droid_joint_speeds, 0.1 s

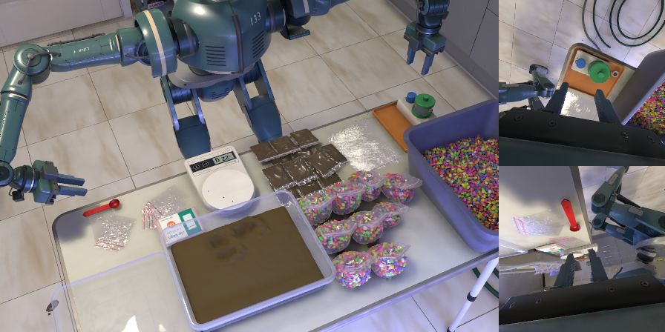R joints 7 100 -38 69 157 -95 54, 298 -521 107, 2 80 -59, -100 3 0, 27. L joints 74 96 -57 108 -83 106 -65, 323 491 199, 0 1 -100, 98 19 0, 50. Torso joints 211. Base. Camera 1314 -442 1233, -61 24 -76, 39 92 -2

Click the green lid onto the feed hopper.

[0.00, 0.00, 0.00, 0.00, 0.00, 0.00, 0.00, 0.76, 0.00, 0.00, 0.00, 0.00, 0.00, 0.00, 0.00, 0.55, 0.000, 0.000, 0.000, 0.00]
